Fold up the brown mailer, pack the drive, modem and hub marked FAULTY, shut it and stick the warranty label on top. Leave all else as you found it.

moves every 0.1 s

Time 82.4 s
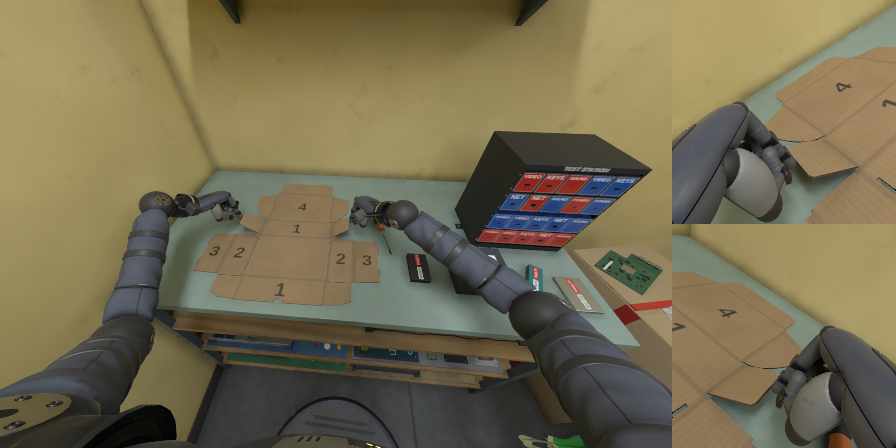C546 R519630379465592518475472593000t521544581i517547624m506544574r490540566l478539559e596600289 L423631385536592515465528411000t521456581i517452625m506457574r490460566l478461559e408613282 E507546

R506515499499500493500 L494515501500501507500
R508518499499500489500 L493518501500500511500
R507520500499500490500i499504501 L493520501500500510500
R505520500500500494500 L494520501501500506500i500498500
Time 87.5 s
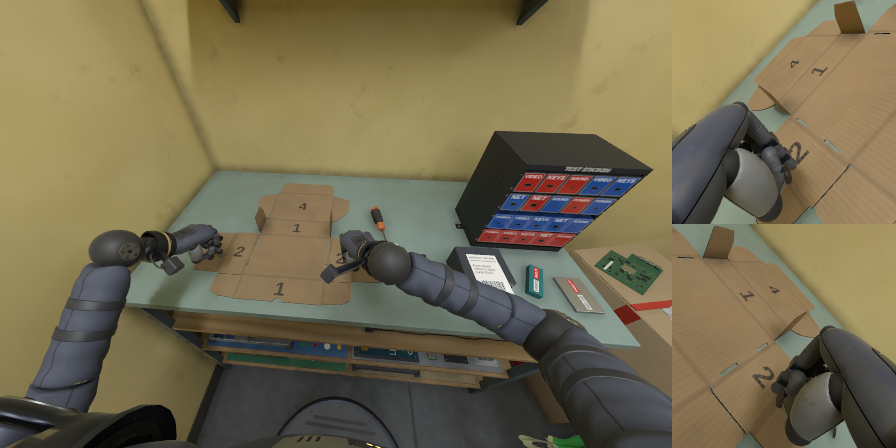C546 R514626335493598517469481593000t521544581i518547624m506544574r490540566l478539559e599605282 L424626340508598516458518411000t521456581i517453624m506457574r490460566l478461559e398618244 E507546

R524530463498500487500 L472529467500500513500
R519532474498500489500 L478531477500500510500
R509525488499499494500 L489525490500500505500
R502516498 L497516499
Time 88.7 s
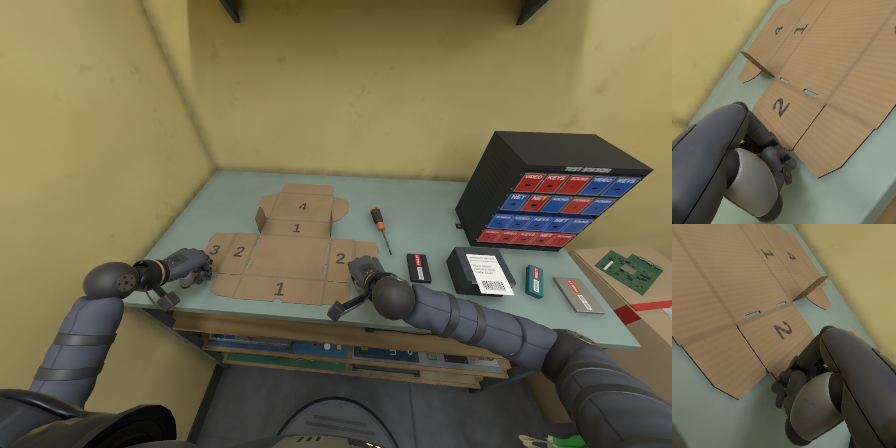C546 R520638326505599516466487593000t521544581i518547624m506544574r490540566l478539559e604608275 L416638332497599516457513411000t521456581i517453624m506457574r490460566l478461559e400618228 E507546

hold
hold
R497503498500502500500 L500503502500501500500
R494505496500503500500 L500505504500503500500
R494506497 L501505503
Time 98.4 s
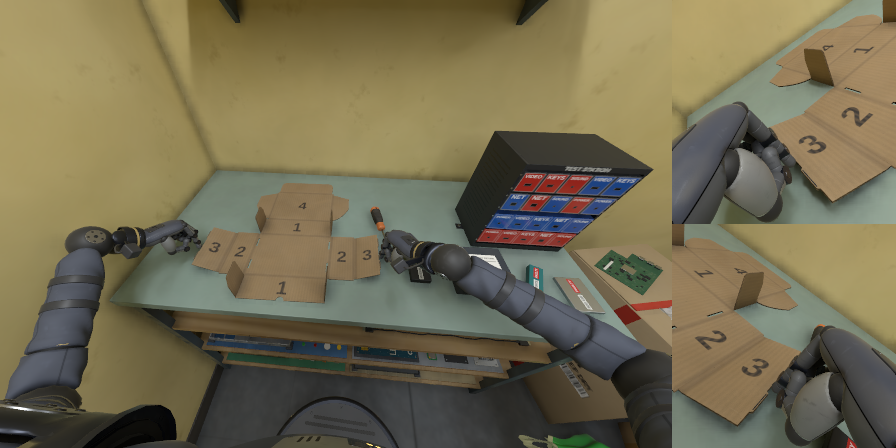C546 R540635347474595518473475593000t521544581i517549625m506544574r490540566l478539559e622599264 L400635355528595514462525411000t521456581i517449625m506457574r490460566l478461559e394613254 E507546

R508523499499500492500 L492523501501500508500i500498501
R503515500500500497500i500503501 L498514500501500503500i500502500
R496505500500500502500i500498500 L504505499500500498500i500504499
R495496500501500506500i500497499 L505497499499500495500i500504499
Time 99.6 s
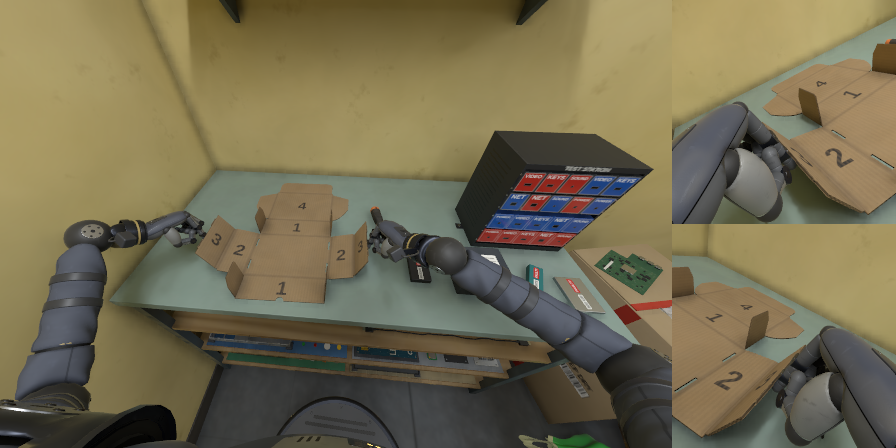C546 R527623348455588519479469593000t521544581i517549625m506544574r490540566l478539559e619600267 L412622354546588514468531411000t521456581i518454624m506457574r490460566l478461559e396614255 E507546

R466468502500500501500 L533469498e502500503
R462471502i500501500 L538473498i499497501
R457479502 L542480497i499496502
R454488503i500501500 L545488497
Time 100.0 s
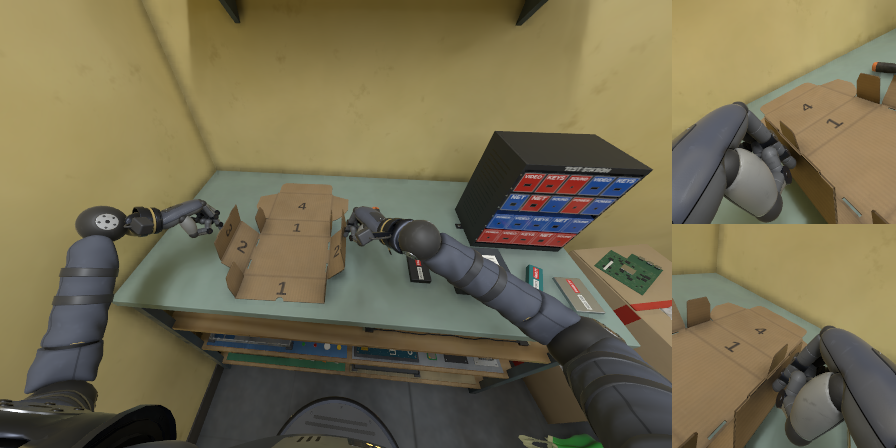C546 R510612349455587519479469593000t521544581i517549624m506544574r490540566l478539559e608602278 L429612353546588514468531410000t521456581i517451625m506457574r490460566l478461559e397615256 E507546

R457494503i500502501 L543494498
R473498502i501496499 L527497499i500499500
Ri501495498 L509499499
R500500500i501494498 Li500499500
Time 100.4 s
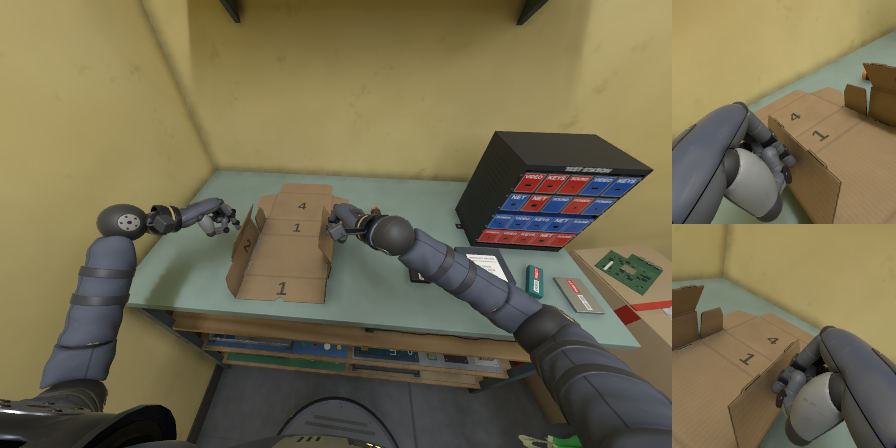C546 R501611349455588519479469593000t521544581i518546623m506544574r490540566l478539559e597604284 L438611353547587514468531410000t521456581i517450625m506457574r490460566l478461559e399617257 E507546

Ri500498499 Li499497501
Ri500498499 L500500500i500502499
Ri500497499
Li501503499
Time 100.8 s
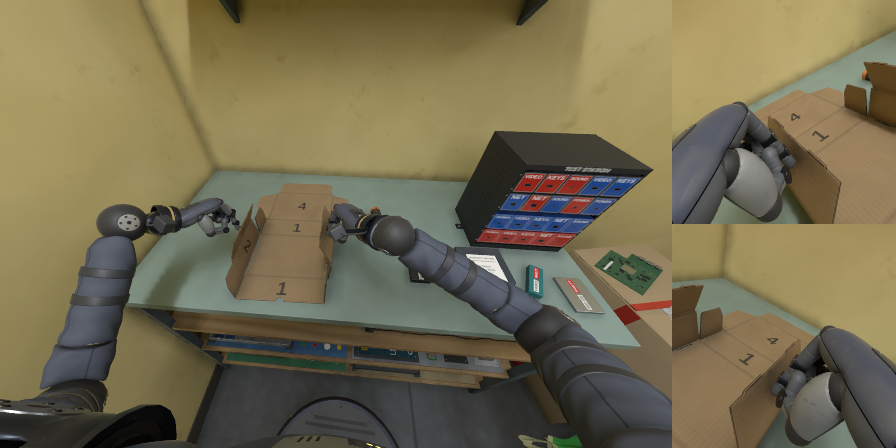C546 R501611349455587519479469593000t521544581i518543623m506544574r490540566l478539559e597604284 L438611353547587514468531410000t521456581i517452624m506457574r490460566l478461559e399617257 E507546

Ri500497499 Li500497501
R503500499501504500500 L497500499501496500500i501503499
R509499498502512500500i500499499e498507495 L491499499502488500500i499500500
R513498496503517500500e495511493 L487498498503483499500i501506498
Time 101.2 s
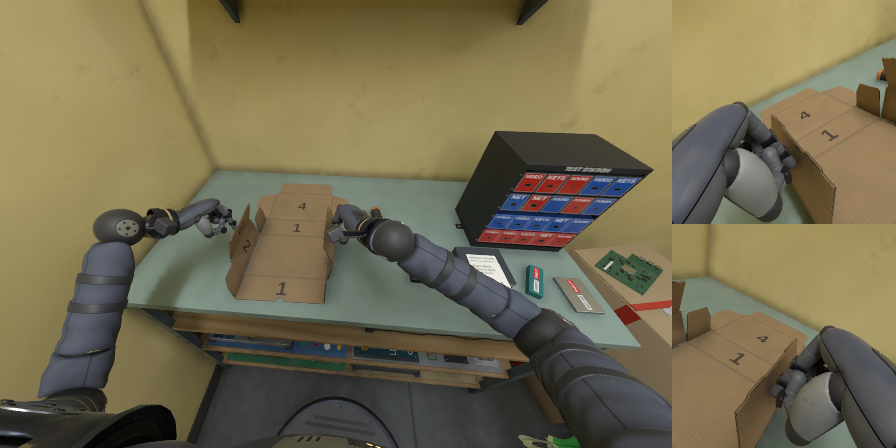C546 R504611349458587525489467594000t521544581i518541621m506544574r490540566l478539559e597605283 L435611353545587520478533408000t521456581i517453624m506457574r490460566l478461559e400618255 E507546

R514498495504519500500i500501500e492514492 L486497498504482499500i500502499
R514497496504519501500e490514493 L486498498504481499500i500503499
R513498497504519500500e488512494 L486498499504481499500i500503499
R513498498504519500500e487510496 L487498499503482500500
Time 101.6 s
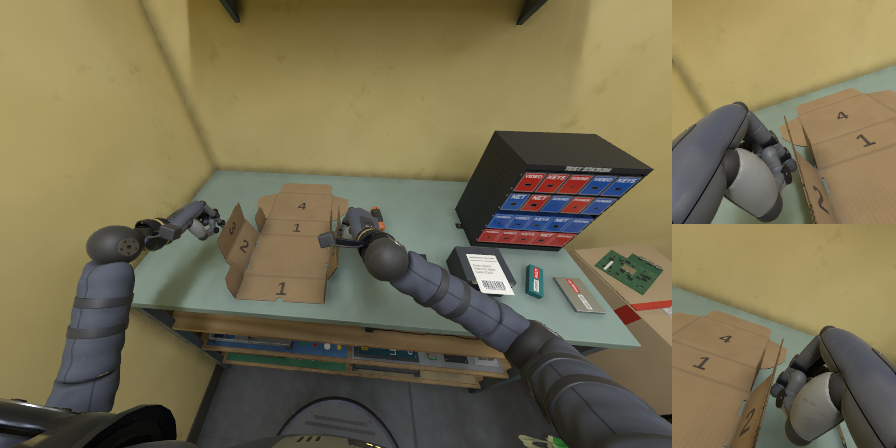C546 R509610348465585539512463592000t521544581i518542622m506544574r490540566l478539559e593611280 L430610353540585535502538407000t521456581i518456623m506457574r490460566l478461559e405623248 E507546

R513498497504518500500 L487497499503483500500i501505498
R510497496503509498500i500499500 L490497498503491502500
R504494497502495495500 L495495497503505505500
R501493498501486493500i500498499 L499493497502515507500i500501499
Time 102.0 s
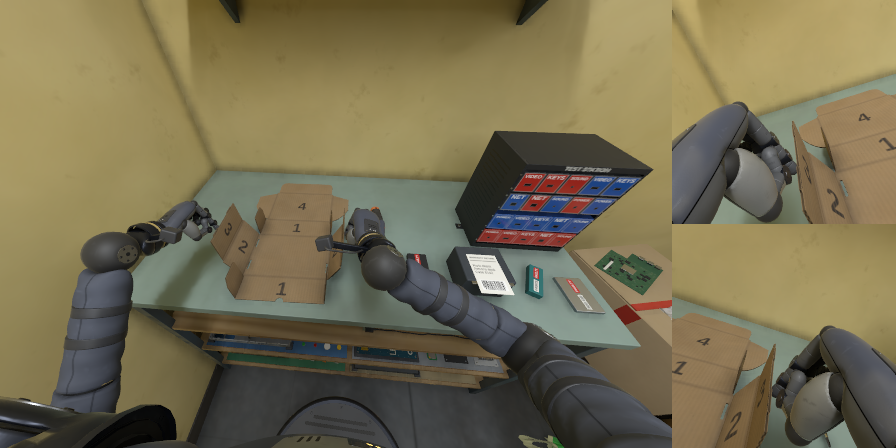C546 R513608347472584547521458588000t521544581i518542622m506544574r490540566l478539559e592612279 L425608352533584543510542410000t521456580i519460621m506457574r490460566l478461559e407624245 E507546

R500493497500482492500 L500493497501518507500i499497502
R500493496500482492500i500501500 L500493497501518507500i499494503e479484505
R500492496500482493500i499504502 L500492496501518507500i499493503
R500492496501482493500i499505502 L500492496502518507500
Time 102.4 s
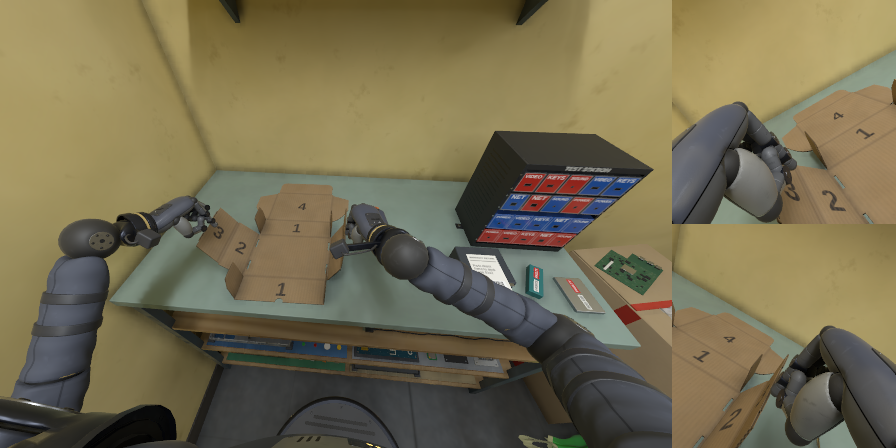C546 R513605345471588538489457590000t521544581i518543623m506544574r490540566l478539559e601605281 L425605350534588535478543412000t521456580i518454624m506457574r490460566l478461559e397617246 E507546

R500492496501482493500i499505502 L500493496502518507500
R499493496500482493500e518477505 L500493497501517507500
R499493497500482493500e517475506 L500493497501517507500
R500493497500482493500i500501501 L500493497501518508500
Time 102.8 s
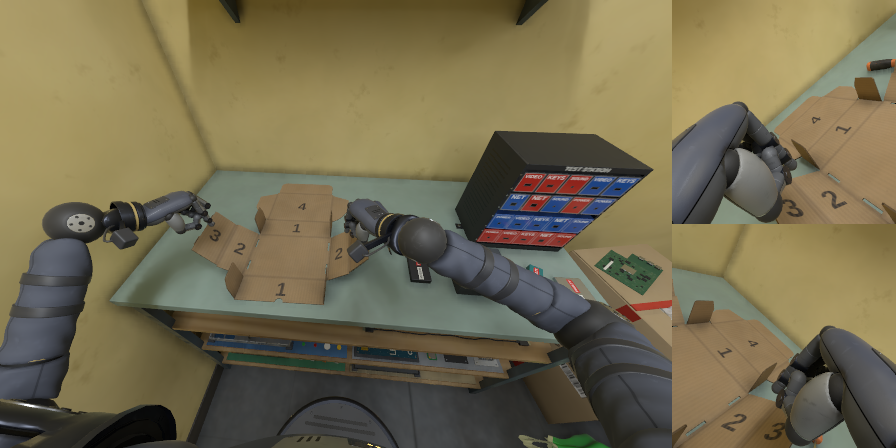C546 R513602343471590532461459582000t521544581i517547624m506544574r490540566l478539559e609596283 L425602349532590528452541423000t521456581i518454624m506457574r490460566l478461559e390610250 E507546

R500493497500483493500 L501493496501518508500
R500494498500487494500 L501494497501514505500
R500497499500493497500 L500497498501507502500
hold
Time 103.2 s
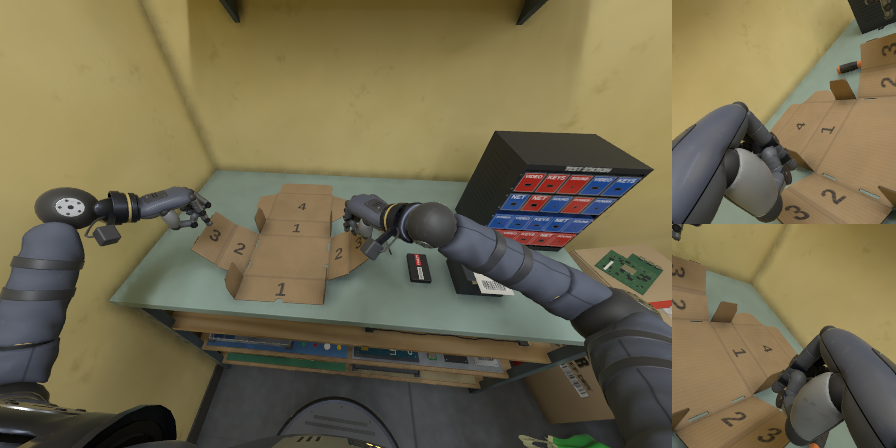C546 R513600342473592527446462575000t521544581i517548625m506544574r490540566l478539559e612589284 L425600348530592524437538432000t521456581i518454624m506457574r490460566l478461559e387605254 E507546

hold
hold
Lt500499502i499495502
Lt499501516i497481504
Lt497518537i497465504
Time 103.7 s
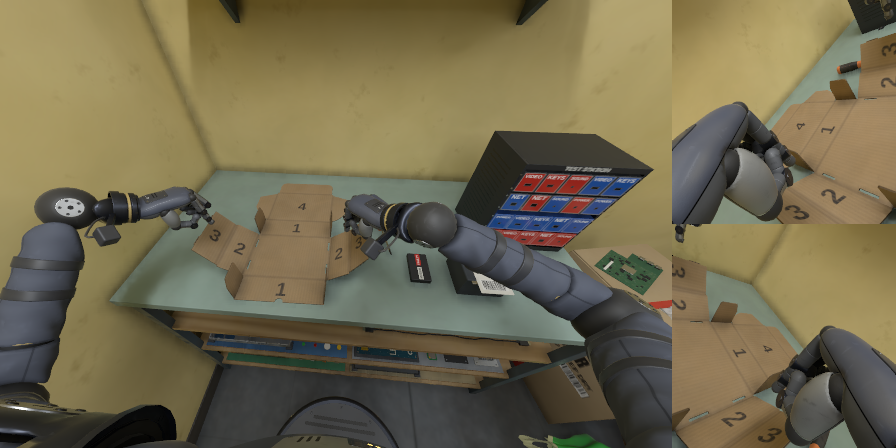C546 R513600343473592527446462575000t521544581i517548625m506544574r490540566l478539559e612589284 L425600348531592524437538432000t520456591i516444627m506457574r490460566l478461559e387605254 E507546

Lt495546540i498450500l501500500
Lt496550524
Lt498536505i501474495
Lt499517498i500487497
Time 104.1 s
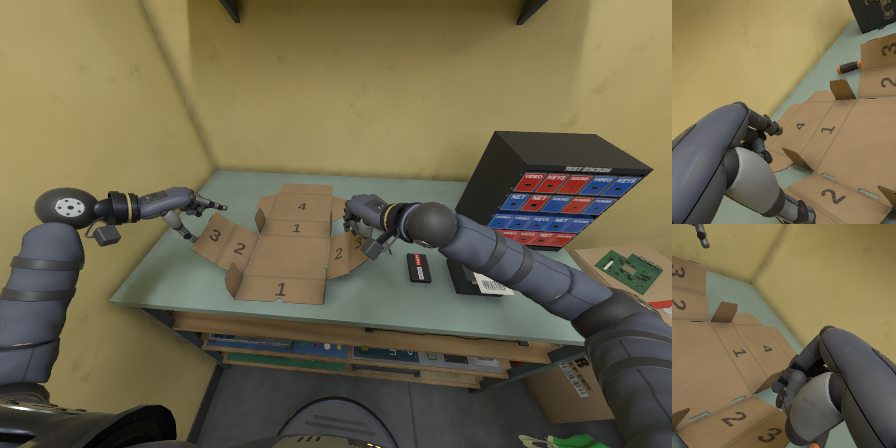C546 R513600343473592527446462575000t521544581i517548625m506544574r490540566l478539559e612589284 L425600348531592524437538432061t516505625i515402626m506457574r490460566l478461559e387605254 E507546

hold
hold
hold
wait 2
Ri500501500
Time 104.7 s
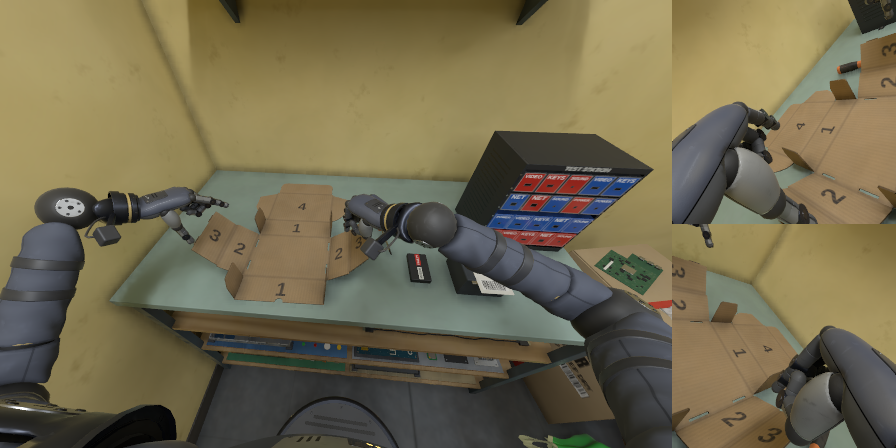C546 R513600343473592527446462575000t521544581i517548625m506544574r490540566l478539559e612589284 L425600348531592524437538432072t515512623i515394623m506457574r490460566l478461559e387605254 E507546

Rt500500509i499510502
Rt498490531i497530504
Rt495465542i497546501l501500500
Rt495447530i499545497
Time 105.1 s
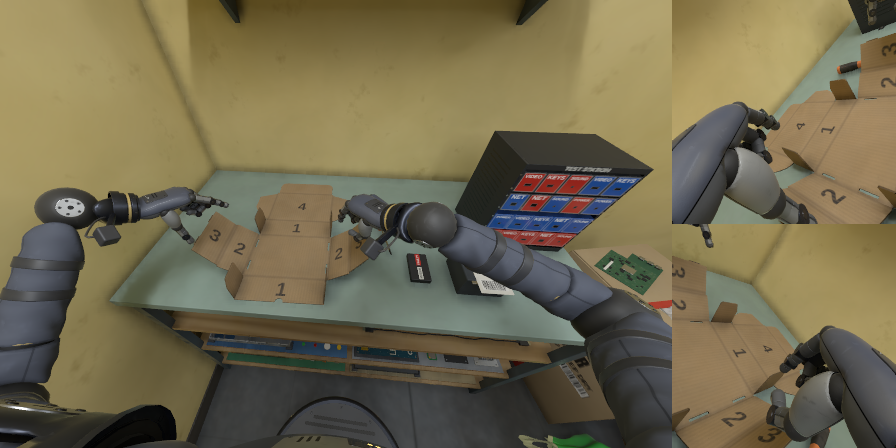C546 R513600343473592527446462575012t519533612i515577629m506544574r490540566l478539559e612589284 L425600348531592524437538432072t515512623i515394623m506457574r490460566l478461559e387605254 E507546

Rt497459512
Rt499477499
Rt499491498
hold
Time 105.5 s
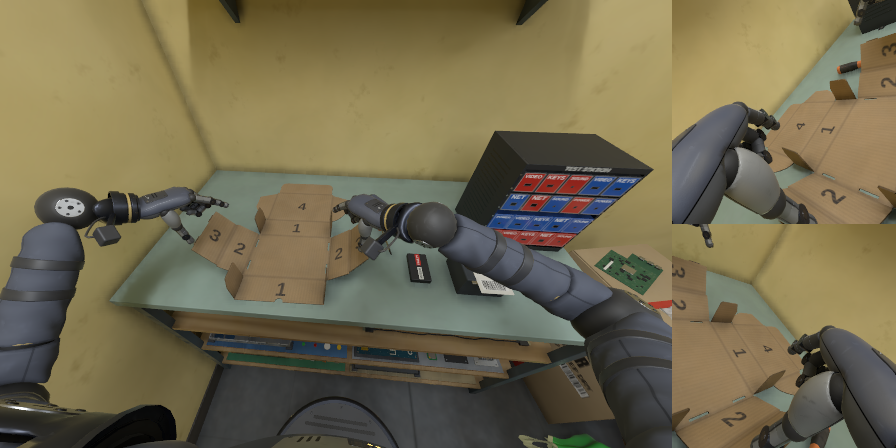C546 R513600343473592527446462575071t515488623i515605624m506544574r490540566l478539559e612589284 L425600348531592524437538432072t515512623i515394623m506457574r490460566l478461559e387605254 E507546

hold
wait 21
R489502502500494496500t500502500i500496501 L504502494504505504500t500496501i500504501
R479504505499488491500t500510502i500485502 L508505488509510509500t500485501i500517502
R474505507499485488500t500514501i500484501 L509507486511512511500t500484501i500518502
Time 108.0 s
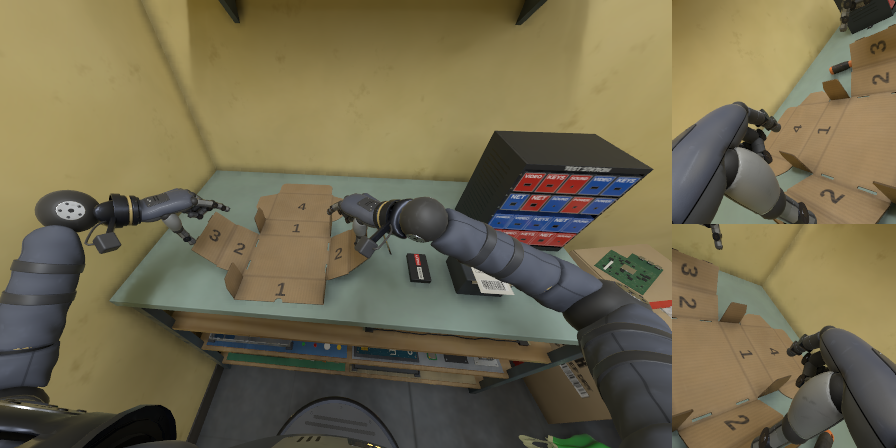C546 R510601343475593526440464572068t515490623i515602625m506544574r490540566l478539559e608586289 L426601346528592526433539437067t515509624i515397624m506457574r490460566l478461559e387606253 E507546

R474505507499485488500t500514501i500487500 L508506486510512510500t500488500i500514500
R475505507499485489500t500511500i500489500 L508506486510512510500t500488500i500512500
R475505507499485489500t500511500i500488500 L509506485510512510500t500486500i500512500
R475505507499485489500t500512500i500488500 L509506485510513511500t500487500i500512500
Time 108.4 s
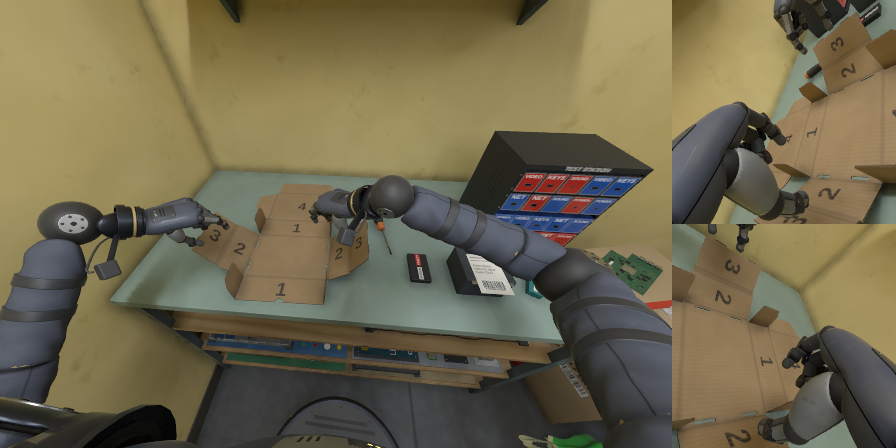C546 R498604346488597519419480554039t515508625i515581626m506544574r490540566l478539559e598579299 L430604340518591538416534459034t515488624i515421625m506457574r490460566l478461559e388608248 E507546

R475504506499485489500t500511500i500490500 L508506486510513511500t500490500i500507500
R474505506499485489500t500509500i500495500 L508506486511512510500t500492500i500505500
R474505506499485489500t500500499i500499500 L509507485510512510500t500499499i500505499
R475505506499486489500t501509498i501487497m500500499r500500499l501500499 L509507485510512510500t501485496i502519495m500500498r500500498l501500499
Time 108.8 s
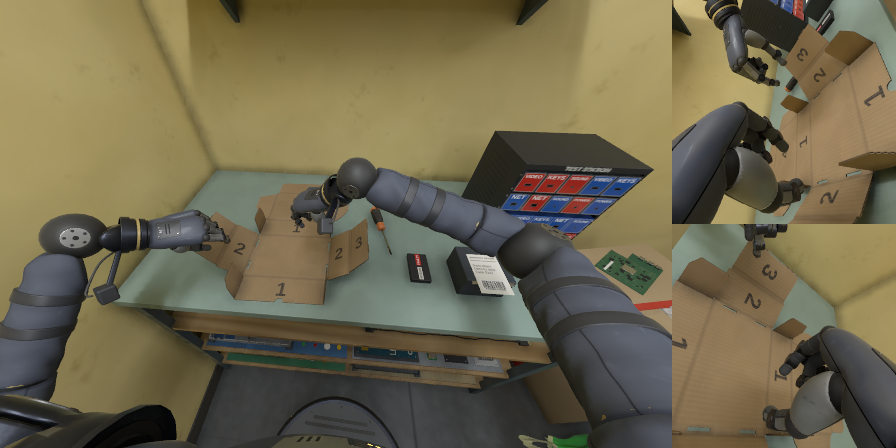C546 R488606349501599516406495535024t515519624i515572626m506544574r490540566l478539559e583573306 L434606334512586549405524480020t515477624i515429625m506457574r490460566l478461559e390610243 E507546

R475505506499486489500t500502500i499498500m500500501r500501500l501500500 L508506486510512510500t500497499i500504499m500499500r500500501l501500500
R475506506499485489500t500503501m500500501 L508506486510512510500t501485497i501512497m500500498r500500499l500500499
R475508506499486489500t501508499i501494499m500500499r500500499e459481507 L508509486510512510500t500506502i499491503m500500501r500500501l500500501
R477520504500490493500t500501500i500501500m501500500r500499500e467481505 L505521491506508506500
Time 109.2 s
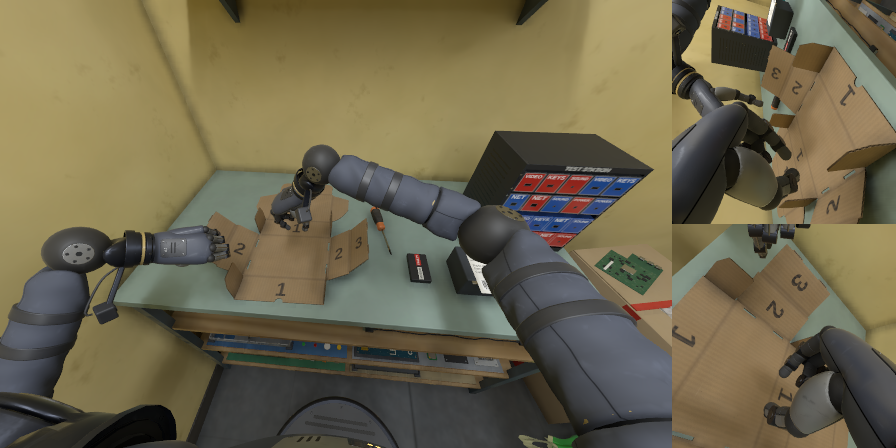C546 R477609351514598515402512514016t515524624i515567625m506543574r490540566l479539559e566567310 L437609328509579560401511501004t516467622i516440623m506457573r490460565l479461559e391611237 E507546

R479535503500495497500m500500501e474495501 L501531497i499491502
R481546502500498499500m500500501r500500501e478512497 L501523500
R483546502 L501508500t500501500
R490529501
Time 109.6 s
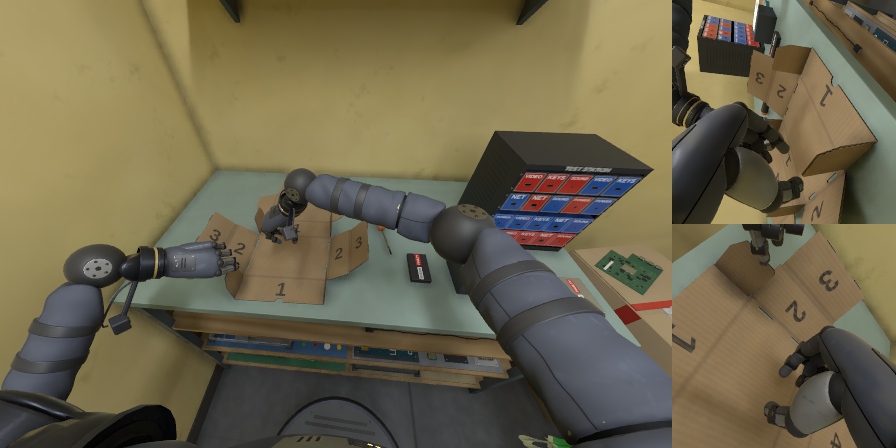C546 R469626352517597516402516509018t515523624i515570625m506543575r490540566l479539559e555569309 L438618327509579561400509503017t515476624i515431625m506456574r490460566l479461560e394614233 E507546

R497510500
R500500499
hold
hold
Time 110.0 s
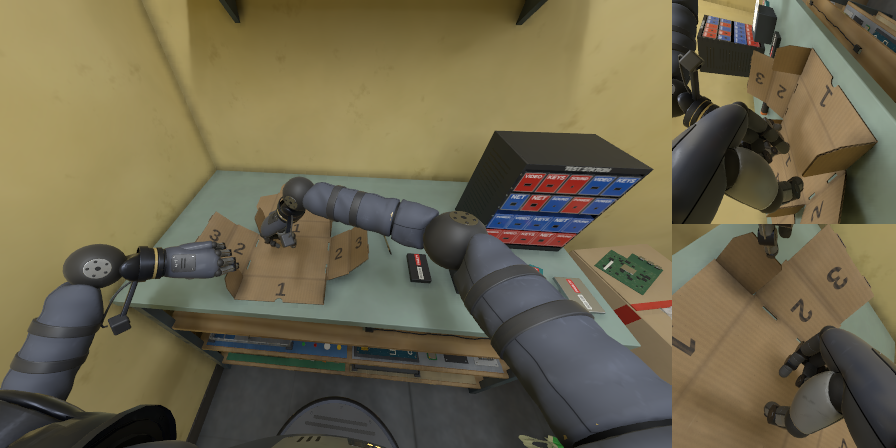C546 R468629353516597516402515509018t515523624i515570625m506543574r490540566l479539559e554571309 L438618327509579561400509503017t515476624i515431625m506456574r490460566l479461560e394614233 E507546

hold
R500502501 L500510501t500496500i500504500
R501504501 L501519501
R501506500 L501521501t500496500i500505500
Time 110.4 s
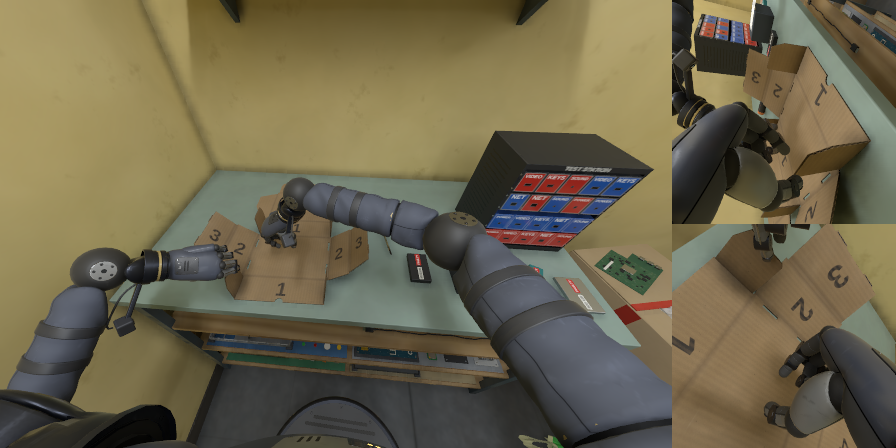C546 R468630353516597516402515509018t515523624i515570625m506543574r490540566l479539559e554572309 L438622328509579561400509503013t515473624i515434625m506456574r490460566l479461560e395615232 E507546

R501507500 L500517500t500496500i500505500
R500508500 L500510500i500505500
R500508500 Lt499497500i500505500
R500507500 Lt500497500i501505500
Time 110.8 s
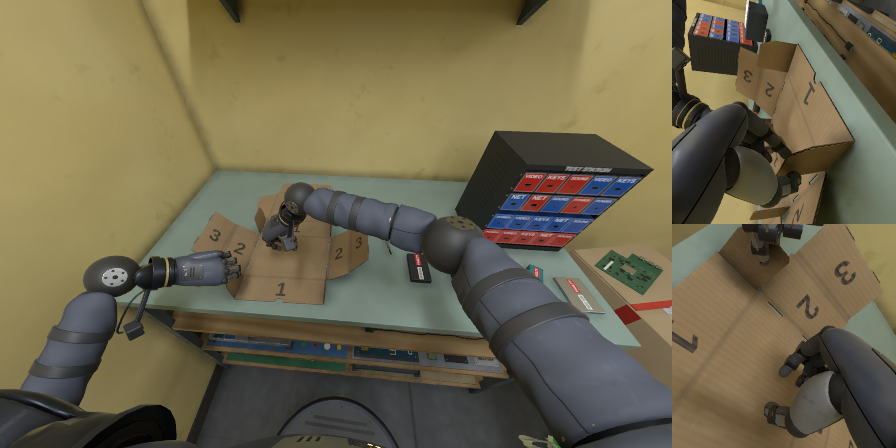C546 R468633353516597516402515509018t515523624i515570625m506543574r490540566l479539559e553573308 L438627328509579561400509503006t515469624i516439626m506456574r490460566l479461560e397616230 E507546

R500507500 Lt500496500i501505500
R500507500 Lt500496500i501505500
R500507500 Lt500496500i500505500
R500507500 Lt500496500i500505500
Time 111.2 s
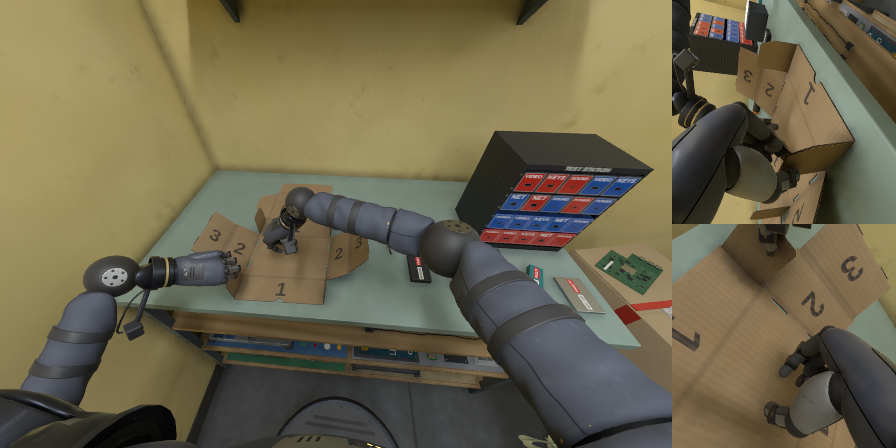C546 R468636353516597516402515509018t515523624i515570625m506543574r490540566l479539559e553575308 L438627328509579561400509503000t515465624i517445626m506456574r490460566l479461560e397616230 E507546

R500507499 Lt500496500
R501507500 Lt500498500
R501507500 Lt501485494i503517493m500500499r500500499l500500499
R500508500 Lt504470485i507532482m500500497r500500497l501500497
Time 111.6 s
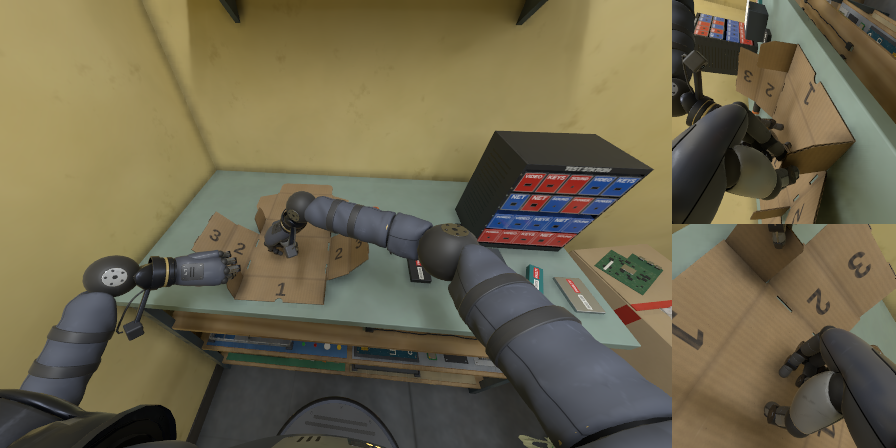C546 R468639353516597516401515509018t515523624i515569625m506543574r490540566l479539559e552577307 L438626328509579561400509503000t515462624i517448626m506456574r490460566l479461560e397616230 E507546

R501509500 L500500500499500500500t506460476i510540472
R502509500i500503501 L500499502494500500500m500500497r500500497l501499497
Ri500505501 L501498504487501501500t506460476i509539473m500500497r500500497l501500497
L501496507483502501500m500500497r500500497l500500498e484487535
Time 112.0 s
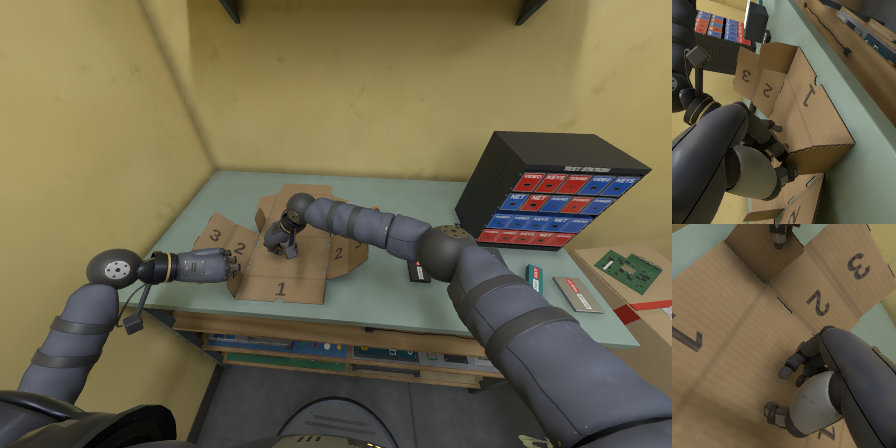C546 R467639353515597517401514509017t515523624i515567624m506543574r490540566l479539559e552577307 L438627329509584554400509503000t515461624i517450625m506456570r490460562l479461556e394614236 E507546

Ri500506502 L500496510481501501500i509540472m500500497r500500497l500500498
Ri500507502 L500496512481501501500
Ri500508502 L500497514481501502500t506462477m500500497r500499497l500499498
Ri500508502 L501499515481502502500
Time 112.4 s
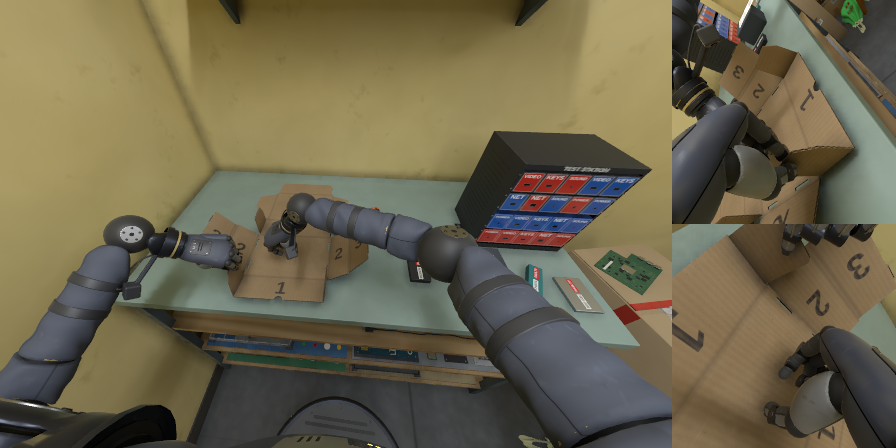C546 R467639353515597517401513509017t515523624i515567624m506543574r490540566l479539559e552578307 L438626332509594532400509502000t515460623i517449625m506456567r490460559l479461554e388607253 E507546

Ri501509502 L501500516481501501500m500500497l500499498
L501502517481501501500m500499498r500499499
Ri501509502 L501504518482501501500
Ri500510502 L501505519482502501500
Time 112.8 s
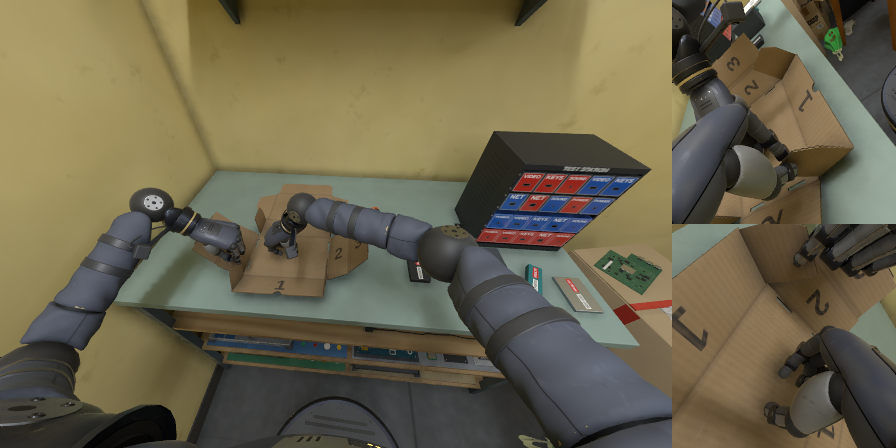C546 R467639354515597517401513509017t515523624i515568625m506543574r490540566l479539559e552578308 L438625337507600501400507502000t516460623i517449625m506455563r490458557l478459551e390603270 E507546

L501507519484502501500m500499499r499499499l500499499
Ri500510502 L502509519488501501500
Ri500511502 L502512519493500501500e512496522
L502515519e506494515
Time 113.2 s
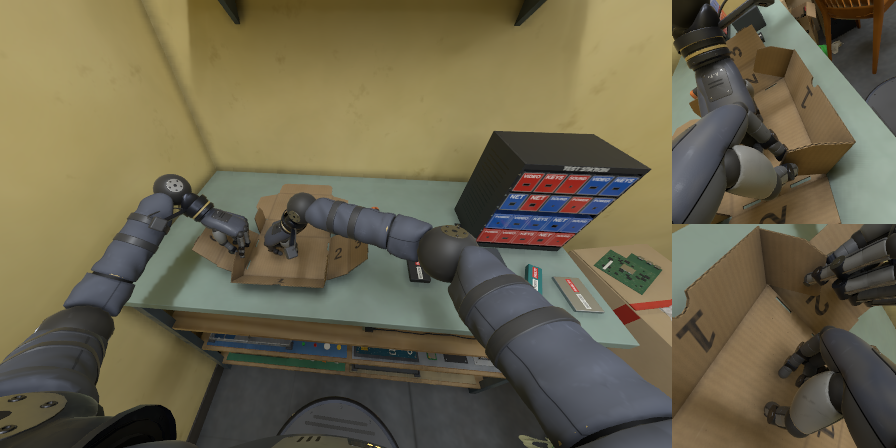C546 R467639354515597517401513509017t515523624i515568625m506543574r490540566l479539559e552577308 L439626343506599484400506502000t516460623i517449625m506455563r490458556l478458551e396601283 E507546

L501517517501500500500e504497509
Ri500512501 L500519515505500499500
L500519512506500499500
L500515508504500500500
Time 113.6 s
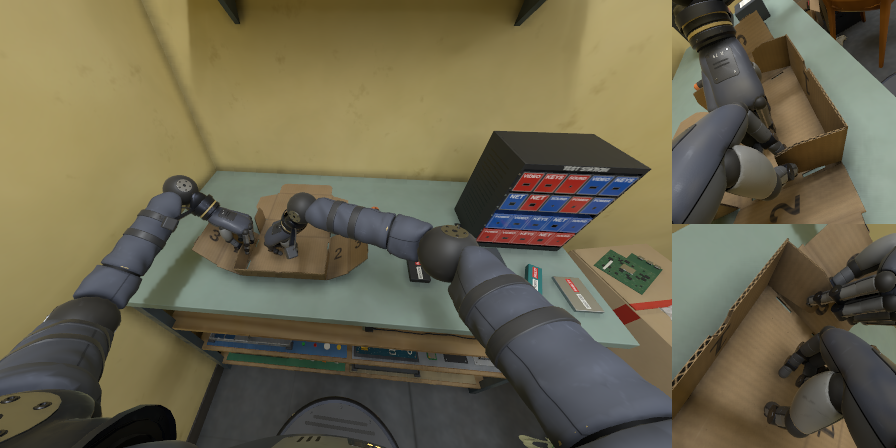C546 R467639354515597517401513509018t515523624i515569625m506543574r490540566l479539559e552577308 L439631350506599487400507502000t515460623i517449625m506454563r490458556l478458551e397600286 E507546

Ri500512501 L500510503502501500500
Ri500513501
L500507501
L500506501501500500500t505470485i507533481r500499500
R500506500i500513502 L499502500t501489496i502512495r500499500
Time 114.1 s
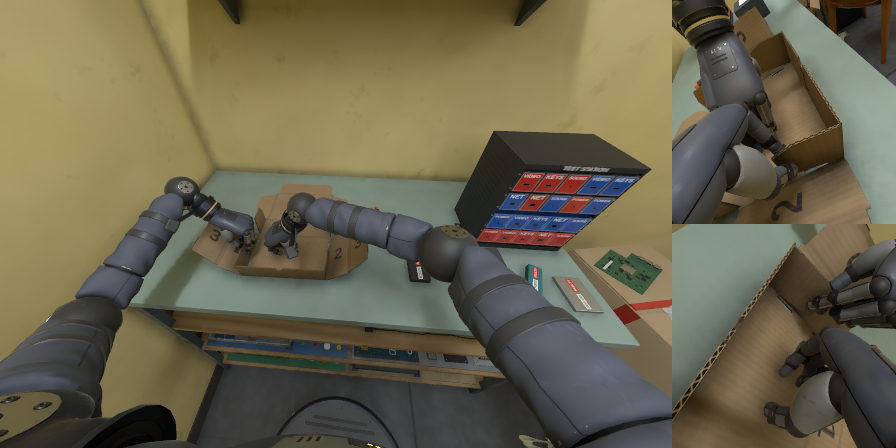C546 R467639354515597517401513509018t515523624i515569625m506543574r490540566l479539559e552577308 L439632351506599489400507502000t515460623i517449625m506454563r490458556l478458551e397600286 E507546

R500502500 L499499499t500501500i500499500r500501500
Ri500513502 L500500500t500502500i500498500r500501500
L500501501t500503500i500497500
Lt500503500i500497500
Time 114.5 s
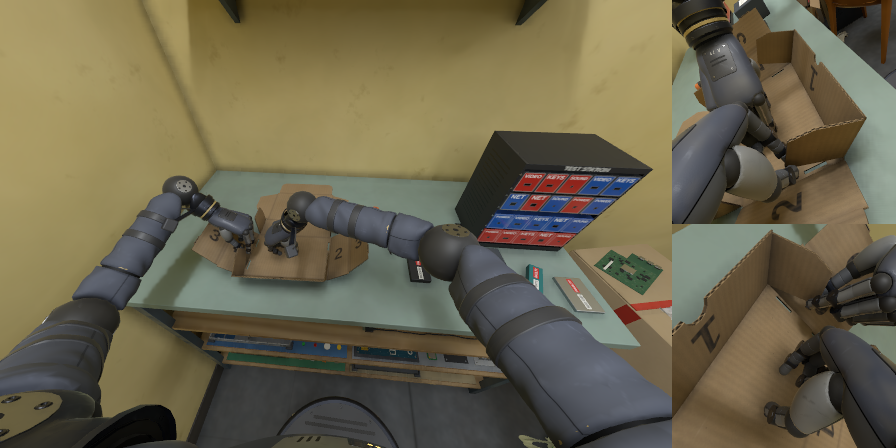C546 R468638353516597517401514509020t515523624i516573626m506543574r490540566l479539559e553577307 L439631350506599489400506502000t515463624i517447626m506454563r490458556l478458550e397600285 E507546

R500504500i499509500 L500498501t499512500i498486499m500502504r500501504l501502502
Ri499508500 L500482501t500512501i498485500m500503505l501502505
Ri499506500 L500465502m500501505r500501507l500501504
Ri499505500 L500462506501500500500m500500503l500501506
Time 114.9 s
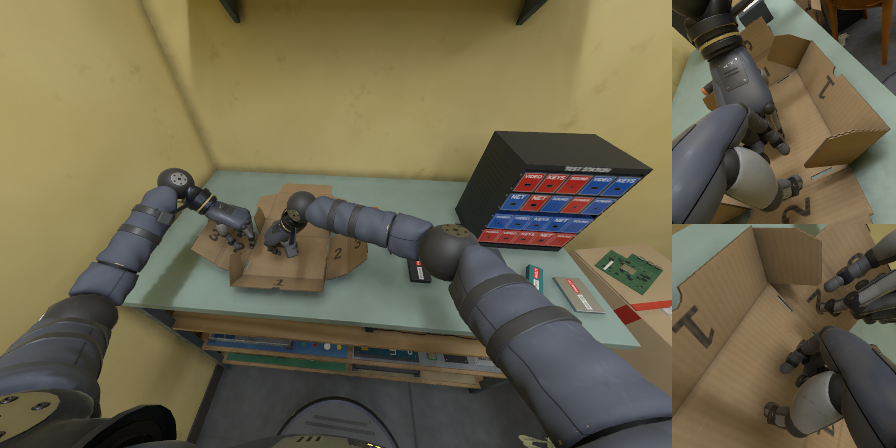C546 R468638353516597517401514509021t515523624i515575626m506543574r490540566l479539559e553577307 L440626350506599490400506502014t515474624i515433625m506457567r490459560l479460554e397598286 E507546

Ri499503500 L501470514502500500500t500501500m500500502r500500504
Ri500502500 L503485528504500499500m500500502r500500502
Ri500501500 L503496540506500499500m500500502r500500502
Ri500500501 L504501545507500500500m500500502l501500501
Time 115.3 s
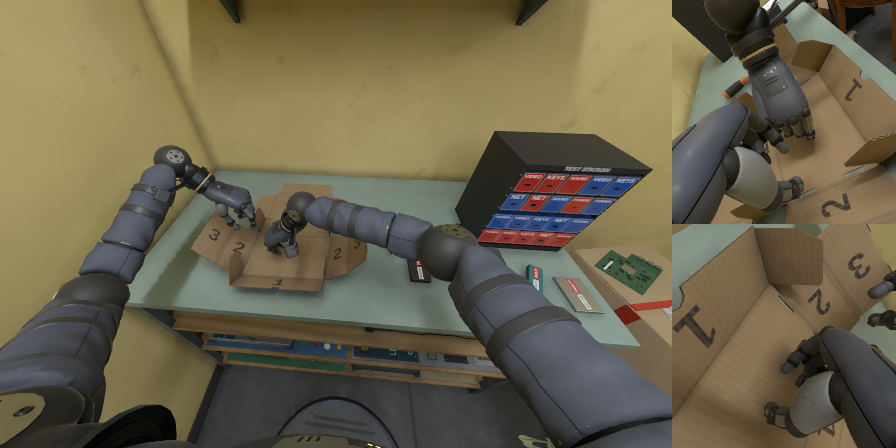C546 R468638353516597517401514509021t515523624i514575626m506543574r490540566l479539559e552577307 L440616361507600495400507502017t515476624i515430626m506457570r490460565l478461559e401593295 E507546

Ri500499500 L504502545507499500500m500500502
Ri500499500 L504502545507499500500m500500502
Ri501498500 L503502542507500500500m500500502
Ri501498500 L502502526505500500500m500500502
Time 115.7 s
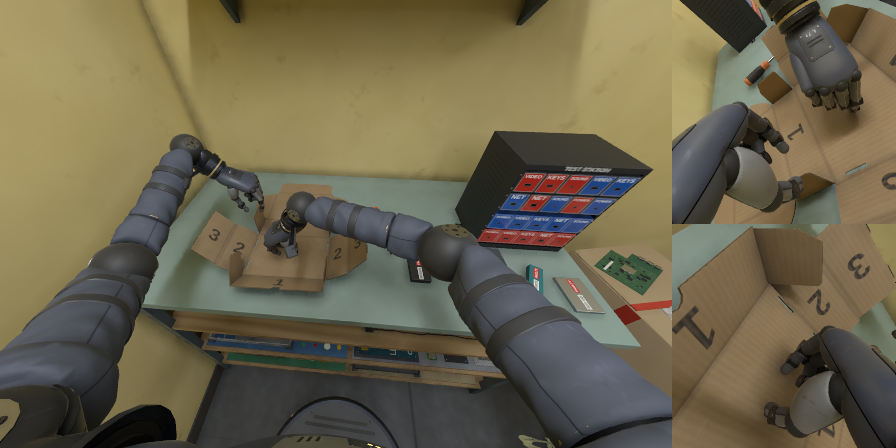C546 R468638353515597517401514509021t515523624i514574626m506543574r490540566l479539559e552577307 L442616378507600503400507502017t515476624i515430626m506457572r490459566l479461560e412586307 E507546

Ri501497500
L500501501m500499502
Ri501496500 Lm500499501
L500502501t500496500i500505500
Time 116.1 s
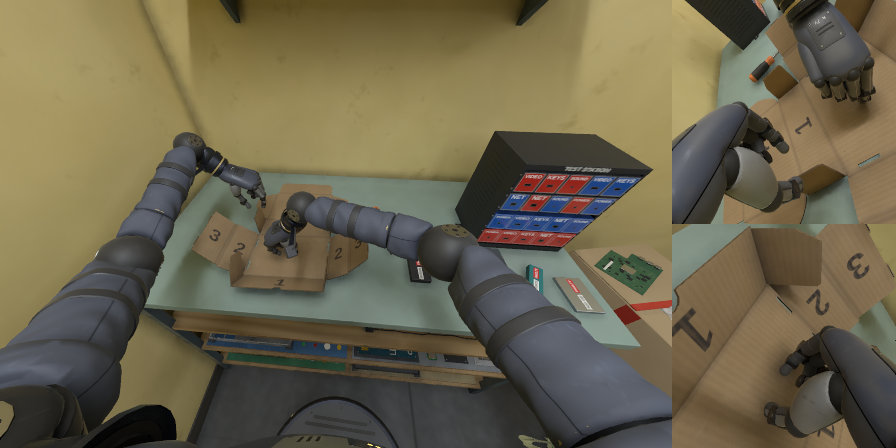C546 R468638353516597517401514509019t515523624i515572626m506543574r490540566l479539559e553577307 L442616383508599507400507502017t515476624i515430626m506457574r490459566l479461560e413586308 E507546

R500503501 L498512501t500495500i500506500
R499503501i500498500 L497522501t500495500i500506500
R499503501 L497524501t500496500i501506500
L499520501t500496500i501506500
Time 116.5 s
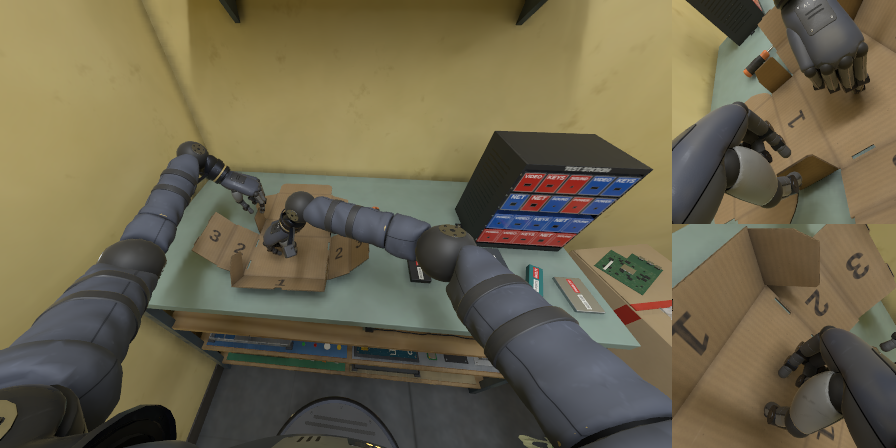C546 R467639353516597517401514509018t515523624i516568625m506543574r490540566l479539559e551577307 L441623383507600507400507502008t515470624i515437626m506456574r490459566l479461560e414588307 E507546

L500512500t500496500i501506500
Lt499496500i500506500
Ri499503500 L500500500t499496500i500506500
Lt500495500i501506499
